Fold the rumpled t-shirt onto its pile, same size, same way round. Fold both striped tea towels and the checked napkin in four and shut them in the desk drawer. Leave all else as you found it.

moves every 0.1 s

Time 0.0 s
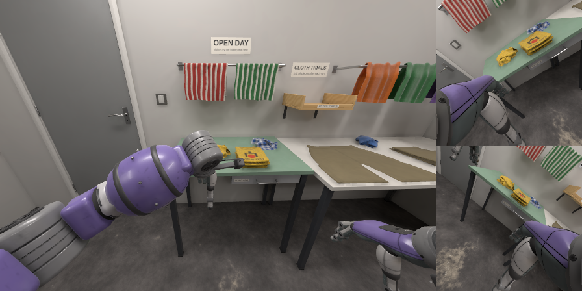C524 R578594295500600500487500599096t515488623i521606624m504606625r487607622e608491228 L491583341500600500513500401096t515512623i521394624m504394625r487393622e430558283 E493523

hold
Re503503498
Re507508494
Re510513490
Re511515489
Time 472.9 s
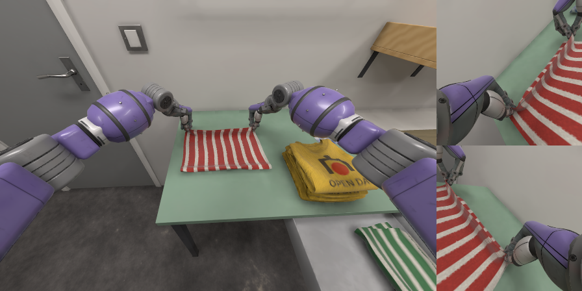C545 R538600376499600499459500591000t514546624i522550626m506551627r488547622e579552287 L465600372500600500470500405000t514452623i522447626m503452626r488453622e418554286 E500545

R501523511501501499500 L498524510500499501500
R501517508 L498517508
R502509504 L498509504
R502503502500501499500
hold
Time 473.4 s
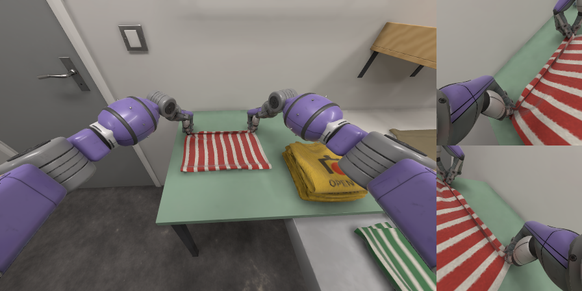C545 R538607380500600500461500592000t514546624i522550626m506551627r488547622e574554289 L465607375500600500470500405000t514452623i522447626m503452626r488453622e422556287 E500545

hold
R501494496501500500500 L498495497501499500500
R501486492502500501500 L499487492502499500500
R502476487503500501500e526492491 L500476487503500499500
R501468484504500501500 L500468484504500499500
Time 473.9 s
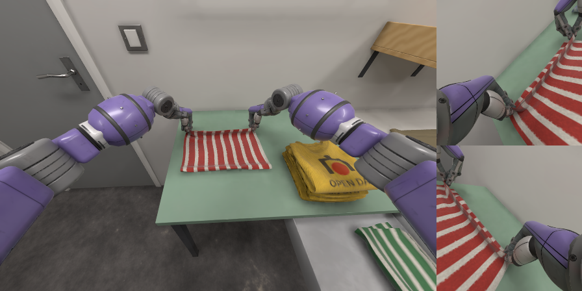C545 R538601376499600502461497592000t514546624i522550626m506551627r488547622e580553286 L466601372501600503471503404000t514452623i522447626m503452626r488453622e417555285 E500545

R501463483504500501500 L500463483504500499500e478488492
R501462484504500502500 L501463485504500499500e481486493
R501461486505500503500 L501462486505500498500
R501462487506500503500 L501462487506500498500
R501461488506500503500 L500461488507500498500
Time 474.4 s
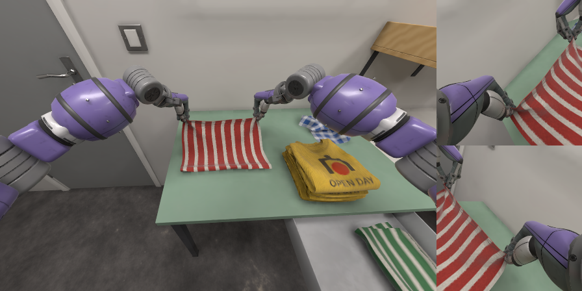C545 R538580368495599513461486591000t514545624i522550626m506551627r488547622e592547280 L466580364504599513471514405000t514452623i522448626m503453626r488453622e407550281 E500545

R502461488506500503500 L500461488507500498500
R501461488507500503500 L500461488507500498500
R501461489507500503500 L500462489506500498500
R501462491506500503500e511487493 L500462491506500498500
R501462492506500503500 L500462493507500498500e493487497
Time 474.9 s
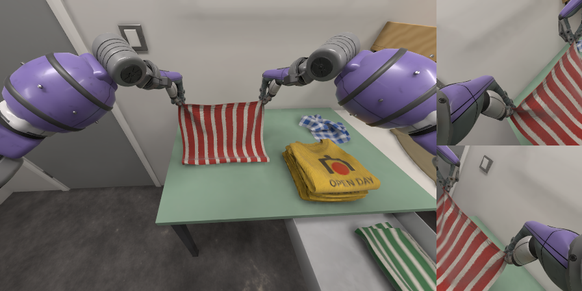C545 R538561363490597524462474589000t514545624i522550626m506551627r488547622e600542276 L466561359507597524472525407000t514452623i522448626m503453626r488453622e402545278 E500545

R501461494506500503500 L500461494507500498500e493485497
R501461496507500503500 L499461496507500498500
R501461499507500503500 L499461498507500498500
R501462501507500503500 L500461501507500498500
R501461503507500503500 L500461503507500498500
